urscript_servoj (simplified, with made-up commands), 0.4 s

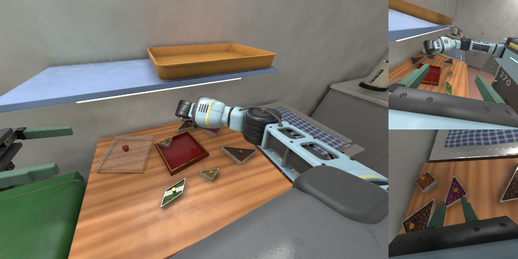R joints 98 22 -90 58 -137 99 114, 650 -330 88, 16 -67 -72, -97 -22 -1, 37. L joints 60 46 -16 116 -61 69 -33, 426 149 343, 5 -97 -22, -100 -6 5, 110. Torso joints 466. Base. Camera 153 -34 543, 70 -31 -65, -40 -92 0
right: servoj([1.7023, 0.3802, -1.5712, 1.0116, -2.3840, 1.7247, 1.9929])
right: rq_move(169)
left: servoj([1.0419, 0.7986, -0.2772, 2.0289, -1.0682, 1.2084, -0.5702])
left: rq_move(0)
set_torso([0.466])
set_base([0.000, 0.000, 0.0000])

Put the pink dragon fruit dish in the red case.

right: servoj([1.6976, 0.3940, -1.5609, 0.9424, -2.3718, 1.7166, 1.9857])
right: rq_move(162)
